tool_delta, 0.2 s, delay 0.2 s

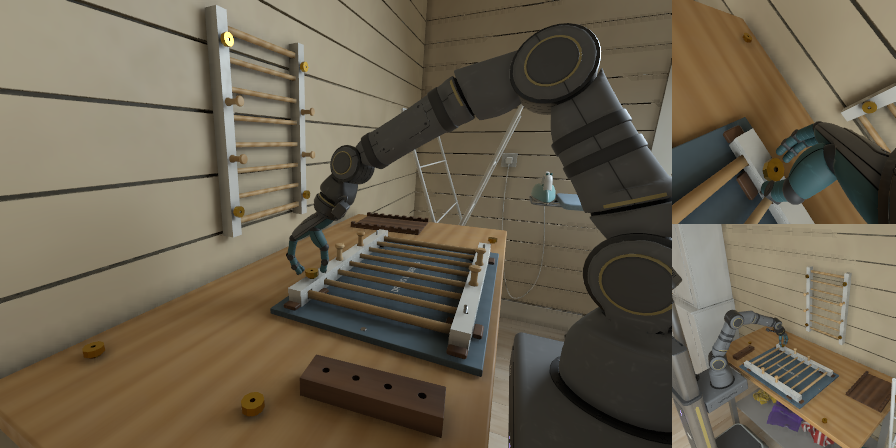R -48 243 611, 14 99 -2, -95 14 28, 36, tips 13 15 105, 20 63 105, 5 64 105. Base. Camera 309, 0 24 97, 100 0 0

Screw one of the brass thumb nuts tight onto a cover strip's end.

R499498504499487392501t499500500i500499500m500500500 B500500500
